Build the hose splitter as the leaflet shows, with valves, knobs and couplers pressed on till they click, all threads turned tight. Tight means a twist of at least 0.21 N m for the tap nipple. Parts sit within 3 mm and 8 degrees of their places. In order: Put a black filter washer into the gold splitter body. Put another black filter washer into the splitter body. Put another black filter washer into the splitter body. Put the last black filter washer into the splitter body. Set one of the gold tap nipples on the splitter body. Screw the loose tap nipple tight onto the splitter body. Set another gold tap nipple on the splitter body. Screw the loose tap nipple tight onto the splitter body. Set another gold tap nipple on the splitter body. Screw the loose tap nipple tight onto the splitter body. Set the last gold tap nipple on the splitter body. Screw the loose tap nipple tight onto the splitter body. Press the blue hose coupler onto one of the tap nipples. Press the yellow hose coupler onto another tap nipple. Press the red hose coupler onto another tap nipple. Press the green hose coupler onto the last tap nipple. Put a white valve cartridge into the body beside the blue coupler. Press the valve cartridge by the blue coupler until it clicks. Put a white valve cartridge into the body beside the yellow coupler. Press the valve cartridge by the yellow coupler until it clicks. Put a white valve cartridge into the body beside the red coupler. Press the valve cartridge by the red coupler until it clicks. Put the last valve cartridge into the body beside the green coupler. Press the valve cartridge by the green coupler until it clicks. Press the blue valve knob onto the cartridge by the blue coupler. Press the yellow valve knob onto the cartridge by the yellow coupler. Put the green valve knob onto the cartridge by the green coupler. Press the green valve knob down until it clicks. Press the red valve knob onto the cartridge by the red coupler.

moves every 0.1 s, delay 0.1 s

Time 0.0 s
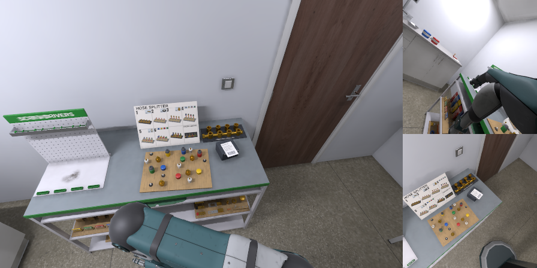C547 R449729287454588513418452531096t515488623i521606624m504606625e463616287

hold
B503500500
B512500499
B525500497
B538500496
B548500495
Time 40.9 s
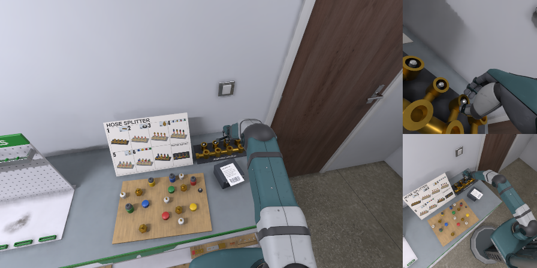C547 R539718443506599509492491599022t515529624i524565625m507565626e543609345

R500487500
R499474498
R495465490
R490466479500500501500
R483478467500500502500
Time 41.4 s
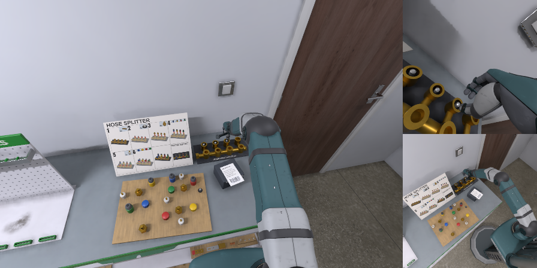C547 R537706439505599510491490599021t515529624i524565625m507565626e542595342

R479493458499500503500
R476502454499500504500
R476504454499499504500
R476504453499499504500
R475504453499499504500
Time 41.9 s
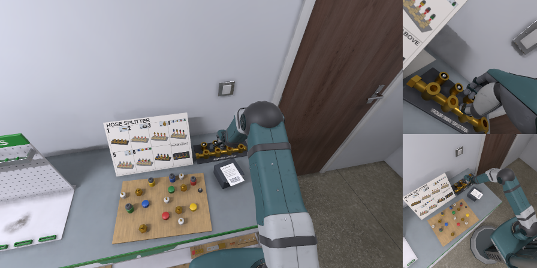C547 R527704419500600510491490599021t515529624i524565625m507565626e538583337

R475503453499499504500
R475504453499498503500
R476504454499498503500
R475504454499498504500
R474503454499497504500
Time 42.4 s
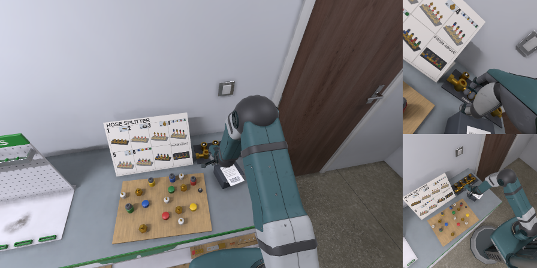C547 R514706394493599509489490599021t515529624i524565625m507565626e531575332

R475504453499496503500
R475504453498496503500
R476505456498496504500
R482510468499497503500
R489515480
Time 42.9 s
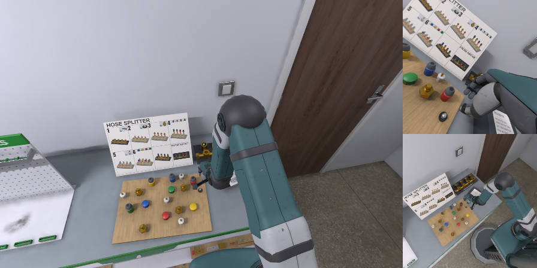C547 R502708371486599507483491598021t515529624i524565625m507565626e523572328

R494511491499499501500
hold
hold
hold
hold
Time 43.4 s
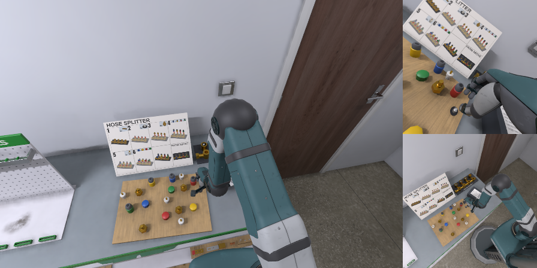C547 R500712368485599506482491598021t515529624i524565625m507565626e519575329

hold
hold
R500509500
R500520500
R501529500
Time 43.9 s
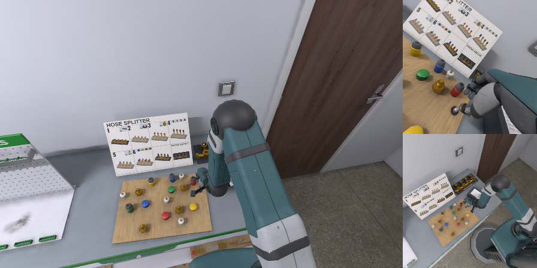C547 R500714368485599506482491598021t515529624i524565625m507565626e519576329

R501531500
R501526500
R500518499
R500509499
hold
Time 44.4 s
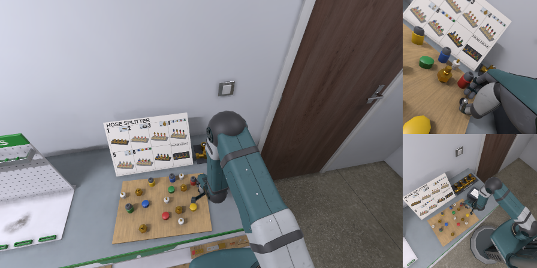C547 R500727367485599506482492598021t515529624i524565625m507565626e517589335

hold
R501500500
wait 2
R500500500t500505500i500495500m500494500
hold
Rt500505500i500495500m500494500
Rt500504500i500495500m500494500
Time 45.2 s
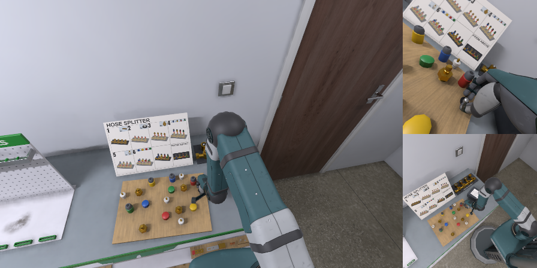C547 R500727368485599506482491598013t515533624i524561625m507560626e517590335

Rt500504500i500495500m500494500
Rt500504500i500495500m500494499
Rt500499500i500494500m500498499
Rt500502500m499497499
Rt500507498i499499499m499496498
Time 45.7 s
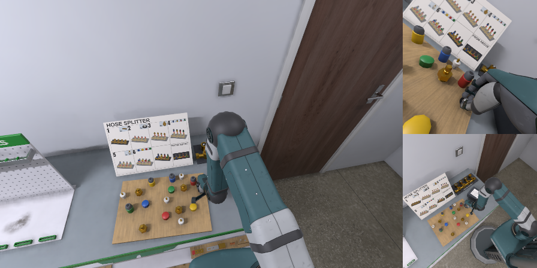C547 R500727368485599506482491598006t515535625i524555626m507556626e517590335

Rt501511497i499499498m499495498
hold
Rt500507498
Ri499497499
hold
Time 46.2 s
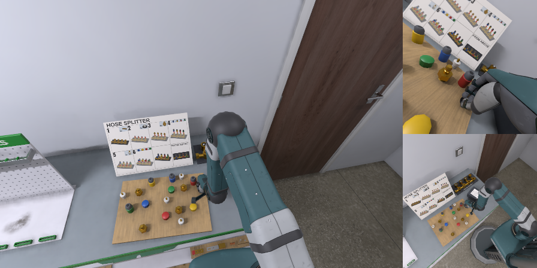C547 R500727368485599506482491598003t516537625i524555625m506555626e517590335

hold
R500488500
R500473500
R501459502
R504453505500501500500
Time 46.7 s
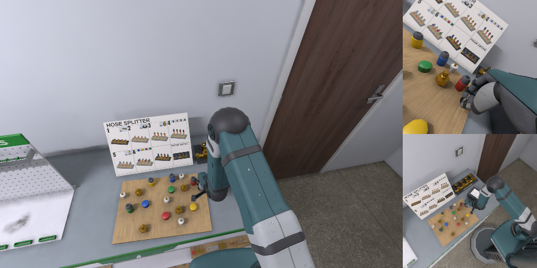C547 R500720367485599506482491598003t516537625i523555625m506555626e518585333

R511457515500504500500
R518466526500506500500t499508497i500496499
R525480536500508500500m500495498
R529492541500509500500
R532500543500509500500i499497499
